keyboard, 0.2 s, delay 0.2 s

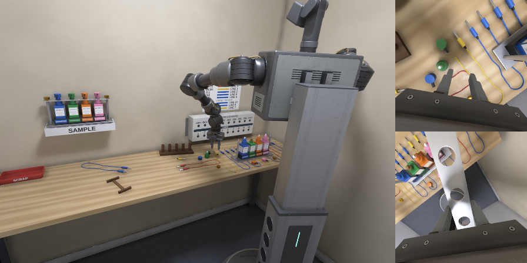R 643 326 1298, 0 100 0, 100 0 8, 43. L 156 581 1362, 9 97 21, 91 0 -41, 38. Base. Camera 1477, 2 33 94, 100 -5 0

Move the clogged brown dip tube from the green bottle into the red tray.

R> x10 L> d39 r24 s19 i7 e8 l6
